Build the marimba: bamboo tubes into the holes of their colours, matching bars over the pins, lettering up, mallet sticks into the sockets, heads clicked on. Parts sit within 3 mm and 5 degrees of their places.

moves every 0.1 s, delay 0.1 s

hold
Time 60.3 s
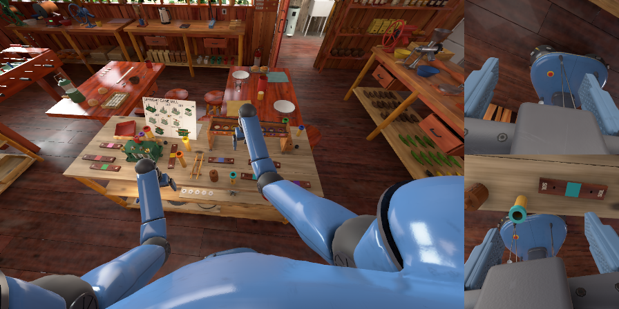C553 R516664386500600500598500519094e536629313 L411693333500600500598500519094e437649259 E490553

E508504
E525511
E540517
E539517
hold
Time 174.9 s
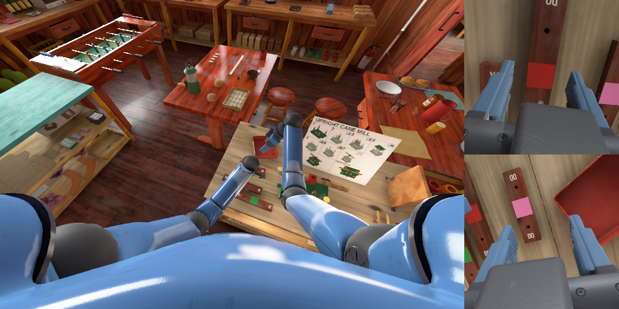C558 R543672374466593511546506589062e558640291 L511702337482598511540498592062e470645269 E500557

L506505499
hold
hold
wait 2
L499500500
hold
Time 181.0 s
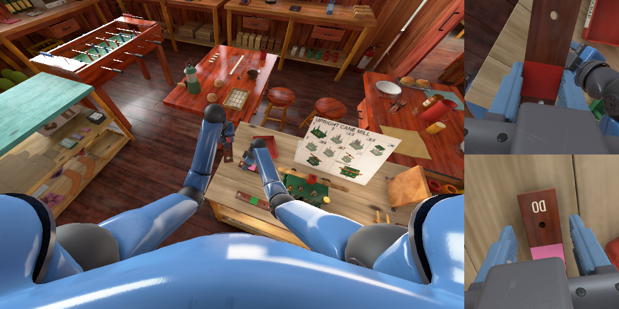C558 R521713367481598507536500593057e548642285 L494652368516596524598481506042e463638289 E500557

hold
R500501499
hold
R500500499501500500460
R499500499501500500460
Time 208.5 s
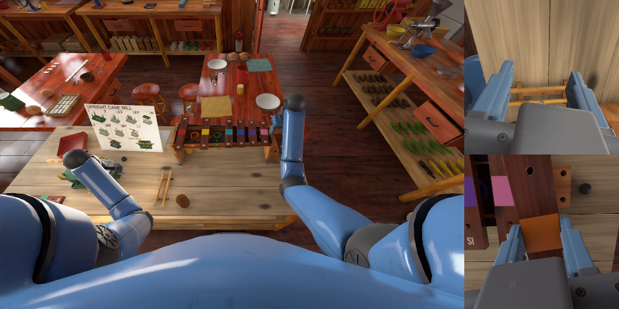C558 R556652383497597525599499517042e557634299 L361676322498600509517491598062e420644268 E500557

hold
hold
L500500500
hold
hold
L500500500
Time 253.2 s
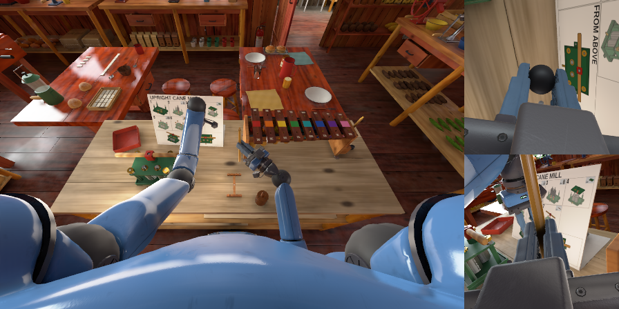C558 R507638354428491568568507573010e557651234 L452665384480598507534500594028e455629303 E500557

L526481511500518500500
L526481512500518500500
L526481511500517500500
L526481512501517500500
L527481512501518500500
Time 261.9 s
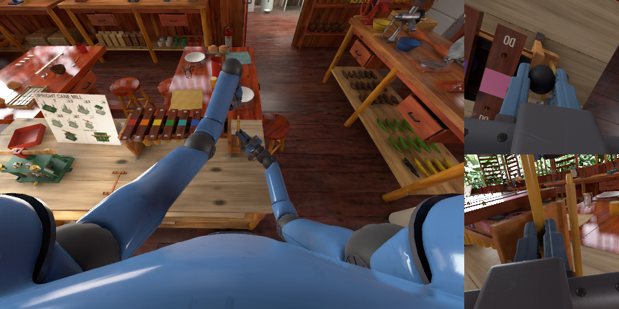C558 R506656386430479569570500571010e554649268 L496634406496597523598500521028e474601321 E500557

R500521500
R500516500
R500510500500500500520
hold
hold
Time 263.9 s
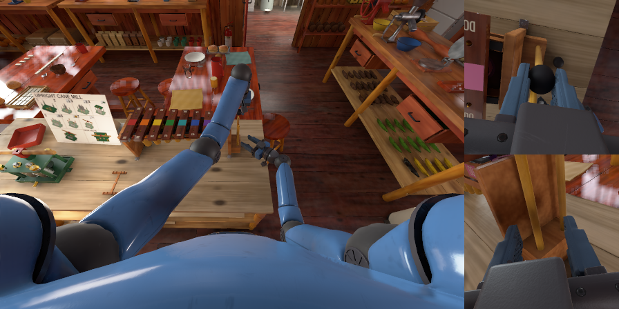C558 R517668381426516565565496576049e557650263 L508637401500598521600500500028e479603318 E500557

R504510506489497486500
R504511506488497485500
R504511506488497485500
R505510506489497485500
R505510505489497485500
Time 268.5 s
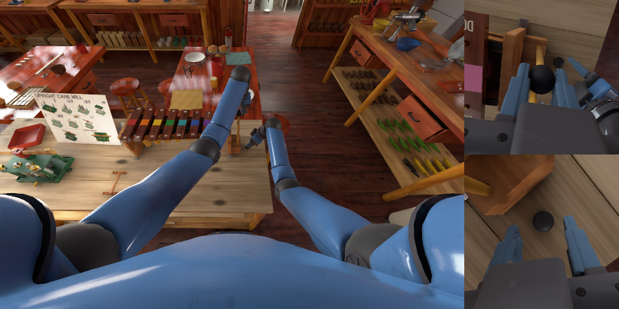C558 R525688390462590522549500587049e552636298 L507639401500598521600500500028e478604318 E500557

R495522503500500500492 L500510500
R497516502 L500508500
R499510500 L500504499
R499505500 L500501499
hold
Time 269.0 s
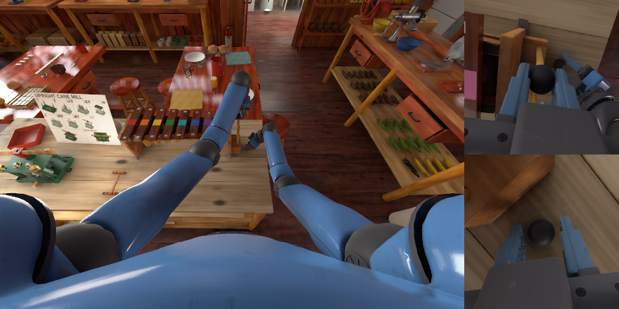C558 R523698391462590521549500587041e552634299 L507644401500598521600500500028e478605317 E500557

hold
R500499500500500499460 L500500500500500500517
hold
R500500499
hold
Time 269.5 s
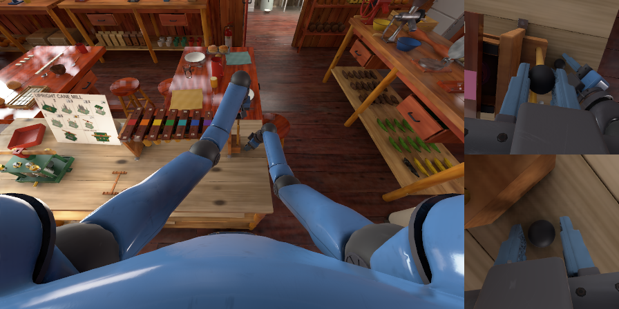C558 R523698391463590521549500587041e551634300 L507644401500598521600500500032e478605317 E500557

hold
R500499500
L500498500
L499490500
R500498500 L499481499500500500530
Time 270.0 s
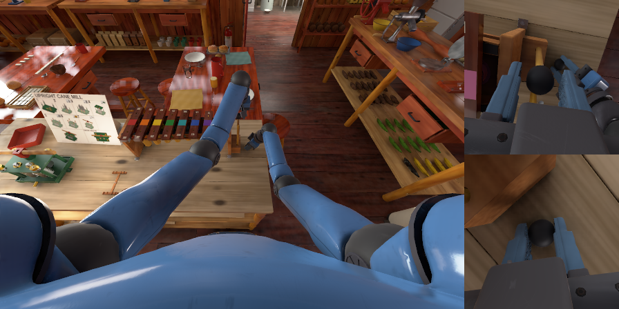C558 R523698391462590521549500587029e551634300 L507643401500598521600500500045e478605317 E500557

R500490500 L497476496501500500500
R500480500500501500500 L493476493502500500500
R501468499500504500500 L486484488504500500500
R501458499500507500500 L480492483505500500500
R501452499500510500500 L476500478506500500500
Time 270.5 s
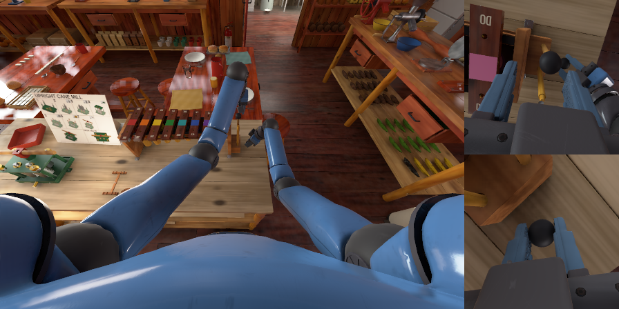C558 R523687391463590523553500585029e551635298 L503632397500597525600500500062e477608316 E500557

R500450499500513500500 L474503476507500499500
R499450498500515500500 L470507474508500499500
R499451498500516500500 L468508472508500500500
R498451498500516500500 L467509469508500500500
R496451498500517499500 L465508467508499500500
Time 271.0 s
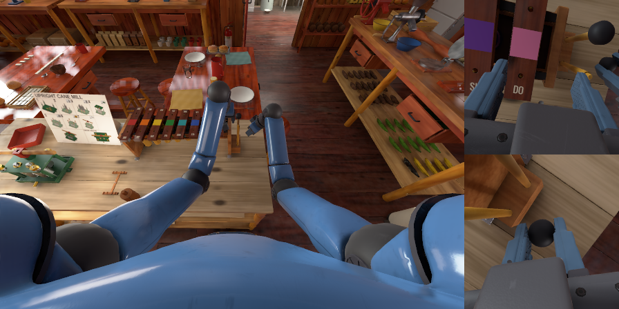C558 R523660391471590533574499568029e550636297 L488635383501592539600499500075e468628302 E500557

R493452497500517499500 L465507466507499500500
R487453496500517500500 L465506466506500501500
R480459495500517501500 L466505465505500501500
R474468494500517501500 L466504464505499500500
R472480494500514501500 L467503465504499500500
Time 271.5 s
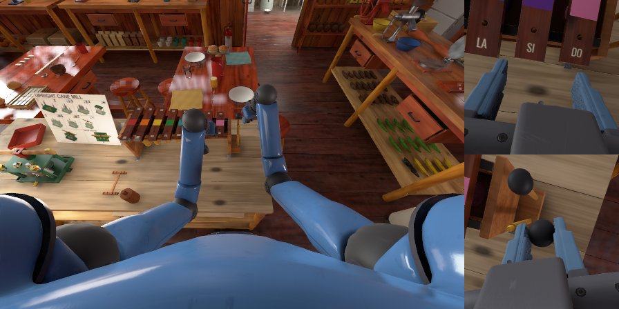C558 R516635388483590541591499540029e543631302 L469638364501586551600499501075e457643282 E500557

R475493495500511501500 L469502467503500501500
R485506497500507500500 L475501473502500501500
R494515498500503500500 L483501481
R499512500 L492501491501499501500
L498500498
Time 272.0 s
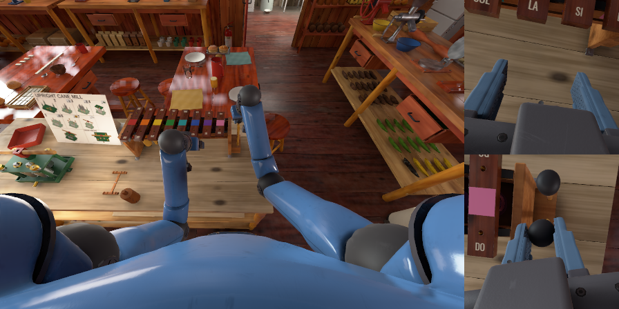C558 R508636386489590543596500526029e536630301 L457638349500584555600499501075e451649266 E500557

L500500500500500500500
hold
hold
hold
hold
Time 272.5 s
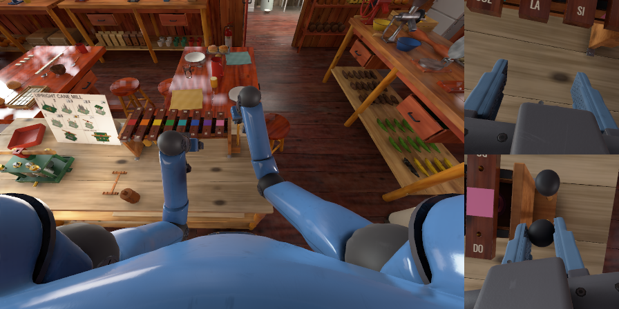C558 R507636386488590543596500526029e536631300 L456638349500583555600499501075e450650264 E500557

R500503499
R500507498499500500500
R499508499
R499508500
R500508500
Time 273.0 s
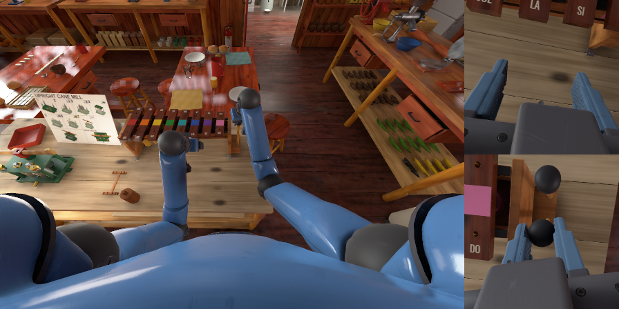C558 R507639386488590542596500526029e536631300 L456638349500583555600500501075e450650264 E500557

R500507499
R500508499
R501510500
R501511500
R500513500
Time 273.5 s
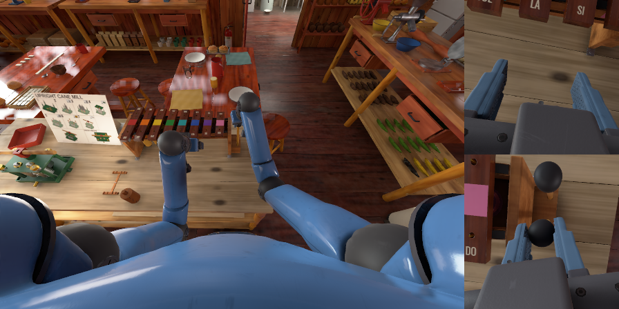C558 R507642386488590543596500526029e537633299 L456638349500583555600500501075e450650265 E500557

R500513500
hold
hold
R501508501
R501503501
R501497501
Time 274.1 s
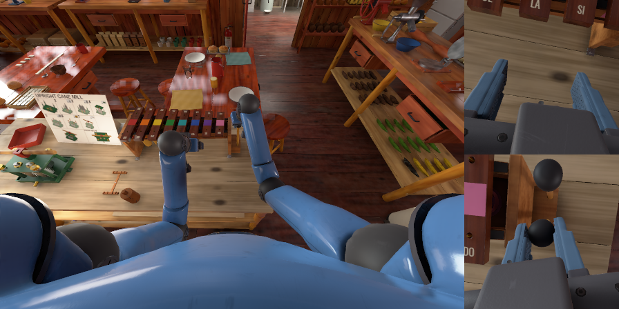C558 R507643386488590543596500526029e537633298 L456638349500583555600500501075e450650265 E500557

R500491501
R500486500
R500487499
R500489499
R500494499
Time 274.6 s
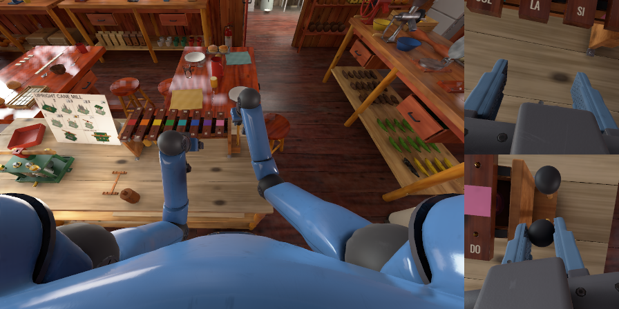C558 R507638386488590542596500526029e536631300 L456638349500583555600500501075e450650264 E500557

hold
hold
hold
hold
R500504500
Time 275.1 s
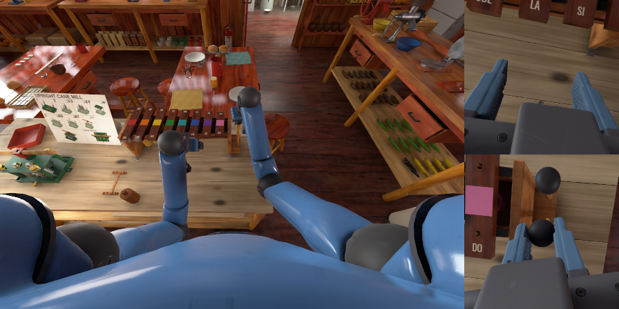C558 R507637386488590542596500526029e536631300 L456638349500583555600500501075e450650264 E500557

R500508500
R500510500
R500510500
R500508500
R500505499500500500516
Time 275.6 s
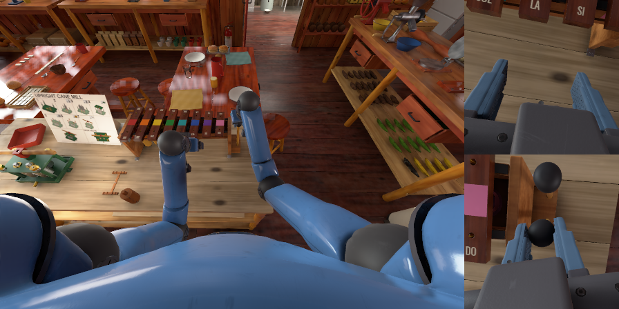C558 R507642386488590542596500526029e537632298 L456638349500583555600500501075e450650264 E500557

hold
hold
hold
hold
hold
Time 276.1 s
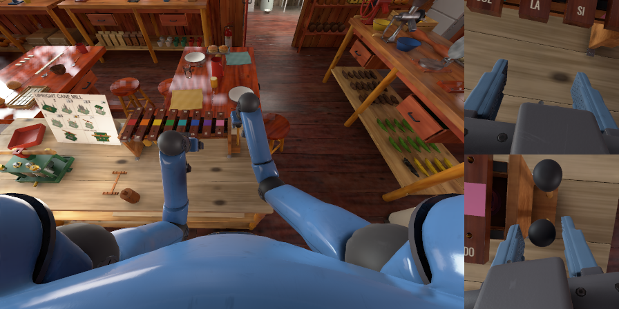C558 R507643386488590542596500526045e537633298 L456638349500583555600500501075e450650264 E500557

R500498500
R500491500
R501483499501500500530
R503477497501501500500
R507476494501501500500
R514482487502502501500
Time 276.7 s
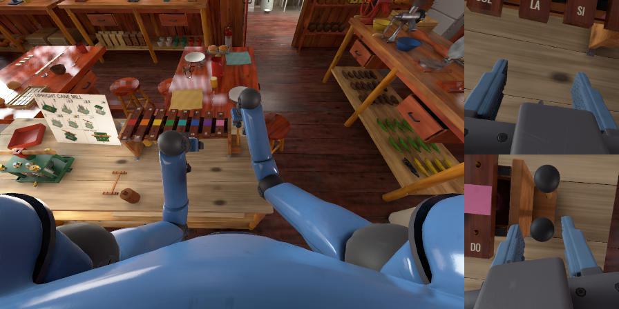C558 R508636385489590543597500526045e536631300 L456638349500583555600500501075e450650264 E500557

R522492479503504501500
R528500473504505500500
R532505469505506500500
R533507468504506501500
R533508467503505501500
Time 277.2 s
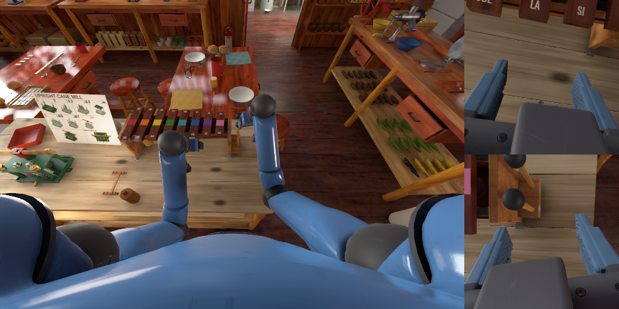C558 R520632374491587549598500519075e542639291 L456638349500583555600499501075e450650264 E500557

R532508467503505500500
R532508467503506500500
R531507468502506500500
R529506470501505500500
R523504476501504500500
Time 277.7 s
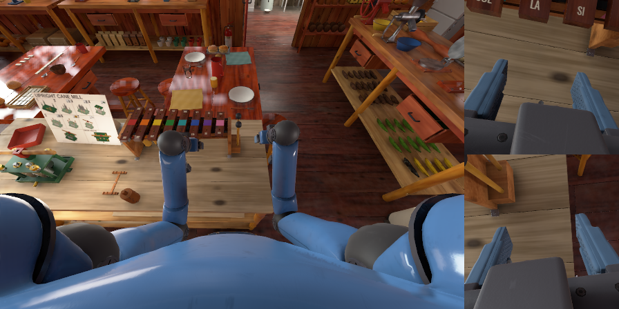C558 R538636356495583555600500508075e551648272 L456638349500583555600499501075e450650264 E500557

R516503484
R508501492
hold
hold
hold
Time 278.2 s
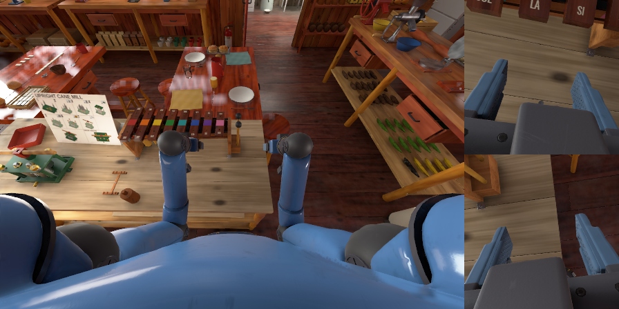C558 R546637348497583556600501505075e553650264 L456638349500583555600500501075e450650264 E500557

R500500500500501500500
hold
hold
hold
hold
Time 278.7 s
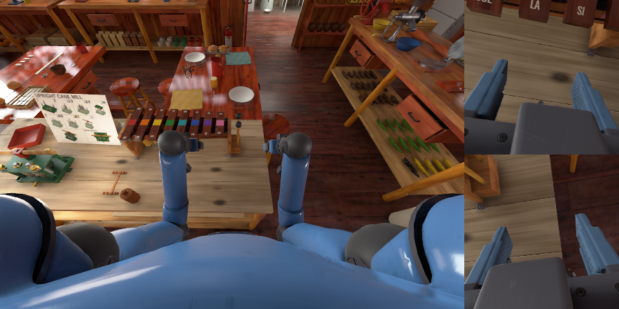C558 R546638349497583556600500504075e553650264 L456638349500583555600500501075e450650264 E500557

hold
hold
hold
hold
hold
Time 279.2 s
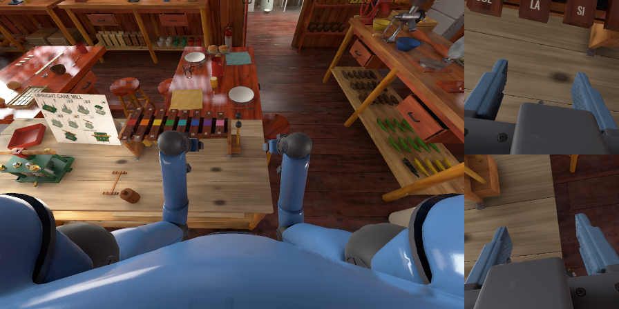C558 R546638349497583556600500504075e553650264 L456638349500583555600500501075e450650264 E500557

done
